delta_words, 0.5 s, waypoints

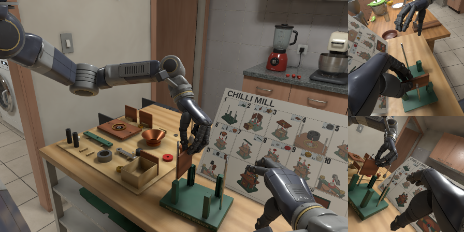R 184 358 416, -17 75 64, 1 -64 77, 96, tips 15 -12 123, 21 106 124, 4 106 125, -13 107 122, -28 104 102. L 52 354 589, -21 90 -37, -87 0 49, 0, tips 16 -39 124, 24 -53 125, 7 -54 125, -10 -43 56, -22 -41 51. Base. Camera 1392, 1 40 92, 100 -3 0

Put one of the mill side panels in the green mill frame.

R right 0 L down 10 tipaway 0t503484494i498509496m499507496r500500500l501501501 B500500500
